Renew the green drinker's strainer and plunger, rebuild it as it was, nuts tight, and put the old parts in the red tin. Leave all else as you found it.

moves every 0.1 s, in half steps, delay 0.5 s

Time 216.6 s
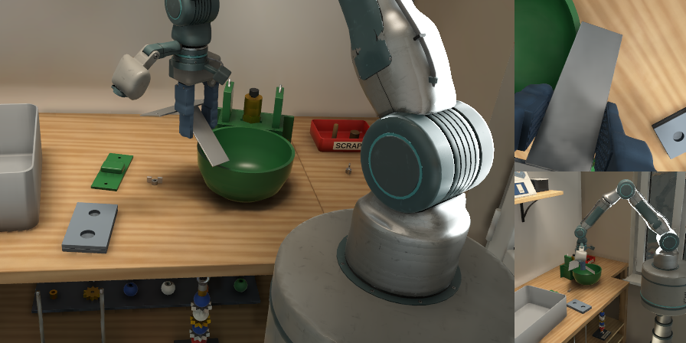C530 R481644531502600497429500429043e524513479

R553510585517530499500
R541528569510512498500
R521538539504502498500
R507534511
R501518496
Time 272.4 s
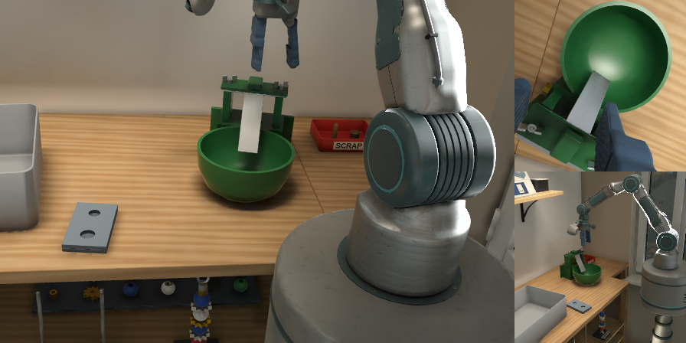C530 R516617558499600501403499476061e544506480

hold
hold
hold
hold
hold
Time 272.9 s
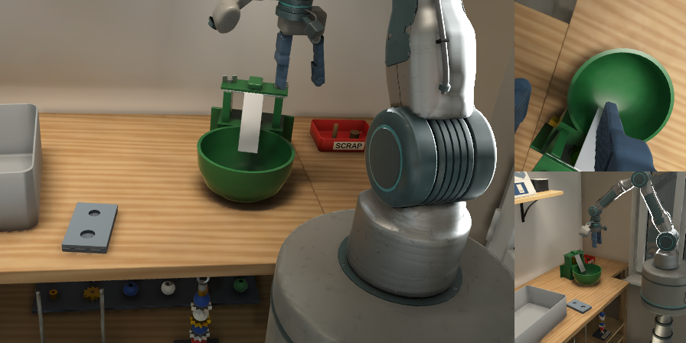C530 R527621545499600500403499475061e549500471

hold
R503498497
hold
hold
hold
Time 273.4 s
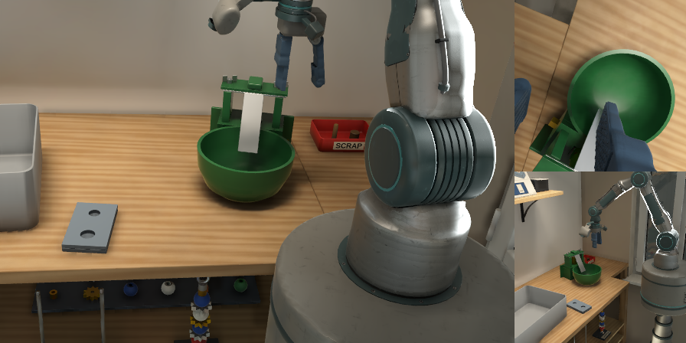C530 R527621545499600500403499475061e549500472

hold
hold
hold
hold
hold
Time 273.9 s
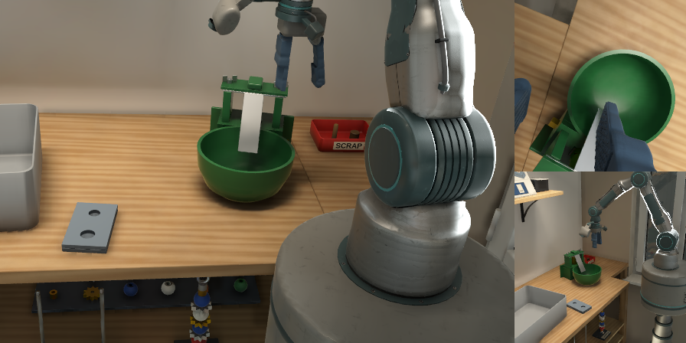C530 R527621545499600500403499475061e549500472

done
